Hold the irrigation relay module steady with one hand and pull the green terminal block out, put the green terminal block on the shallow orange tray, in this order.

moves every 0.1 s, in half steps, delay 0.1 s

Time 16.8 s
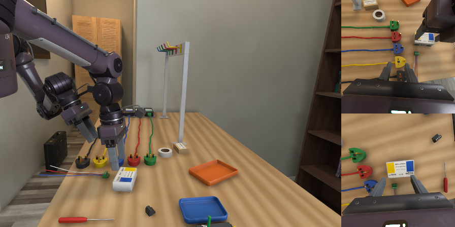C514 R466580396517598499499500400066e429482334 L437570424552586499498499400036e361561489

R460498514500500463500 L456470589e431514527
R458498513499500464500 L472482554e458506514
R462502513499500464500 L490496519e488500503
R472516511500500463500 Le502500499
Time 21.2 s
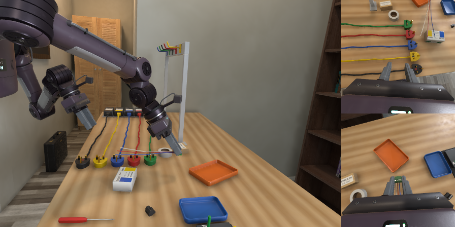C514 R516572407555583499499500400019e435485352 L430565439552586499499500400036e348563496

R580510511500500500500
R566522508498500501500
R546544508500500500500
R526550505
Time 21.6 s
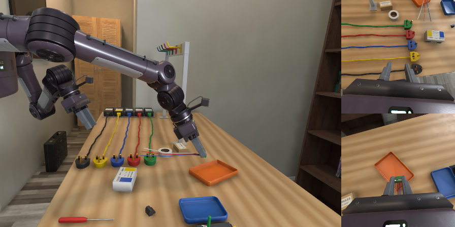C514 R535575409553584499499500400019e438493371 L430565439552586499499500400036e348563496

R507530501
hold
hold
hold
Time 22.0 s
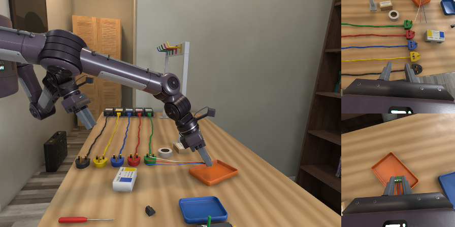C514 R539582410554584500499500400019e436500379 L430565439552586499499500400036e348563496

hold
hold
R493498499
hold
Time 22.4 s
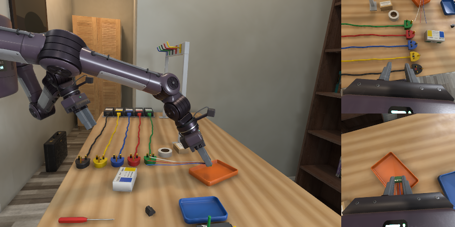C514 R539582410554584500499500400019e436500379 L430565439552586499499500400036e348563496

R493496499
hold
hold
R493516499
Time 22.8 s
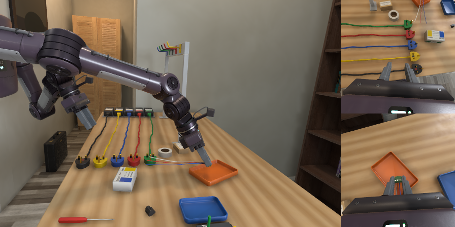C514 R538582410554584500499500400019e437500378 L430565439552586499499500400036e348563496

R493532499
R493532499
R494524500
R493516499
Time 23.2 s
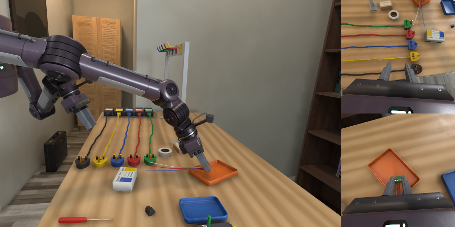C514 R538588410554584500499500400019e436504380 L430565439551586499499500400036e348564496

R494510500
R495504498
hold
hold
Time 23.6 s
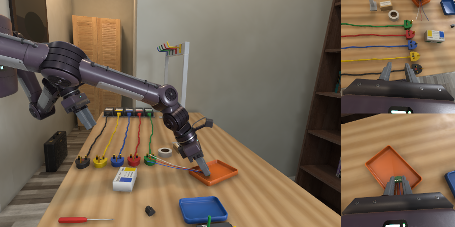C514 R538591410554584500499500400019e435506382 L430565439552586499499500400036e348563496

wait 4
R495496498
hold
hold
hold
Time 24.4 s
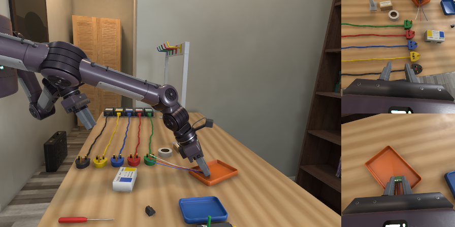C514 R538591410554584500499500400019e435506382 L430565439552586499499500400036e348563496

hold
R493498499500500500517
hold
hold
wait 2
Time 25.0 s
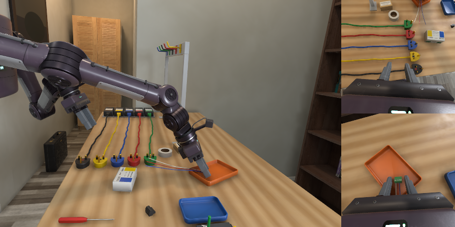C514 R538591410554584500499500400036e435506382 L430565439552586499499500400036e348564496

R488476496
R478444498
R462418498
R446408500
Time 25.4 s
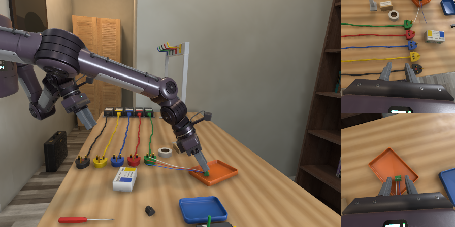C514 R535583410554584500499500400036e437500375 L431565439552586499499500400036e348563496

R434410501
R428418503
R445442503
R475474501
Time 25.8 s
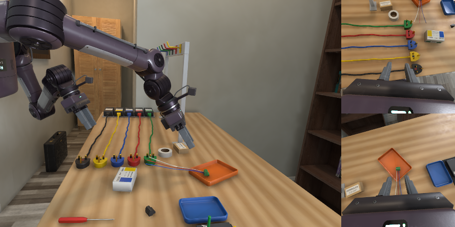C514 R521565410554584500499501400036e436486357 L430565439552586499499500400036e348564496

hold
hold
hold
hold
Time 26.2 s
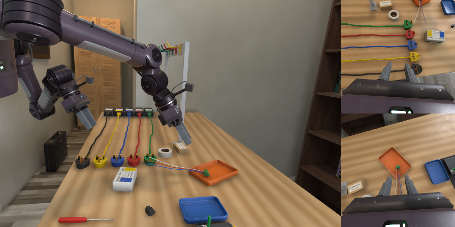C514 R520564410554584500499500400036e436484355 L431565439551586499499500400036e348564496

hold
R499498503
hold
hold
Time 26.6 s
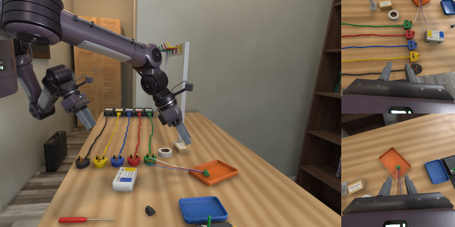C514 R520563410554584500499500400036e436484355 L430565439552586499499500400036e348563496

hold
hold
hold
hold
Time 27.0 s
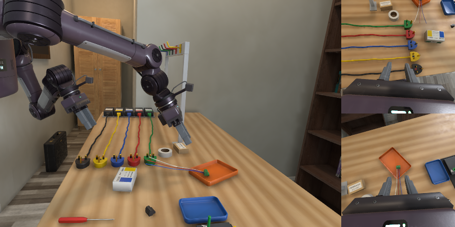C514 R520564410554584500499500400036e436484356 L430565439552586499499500400036e348563496

hold
hold
hold
hold
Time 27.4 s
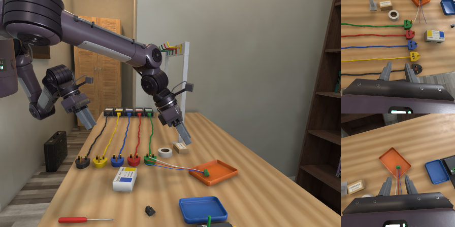C514 R520564410554584500499500400036e436484356 L430565439552586499499500400036e348564496

done
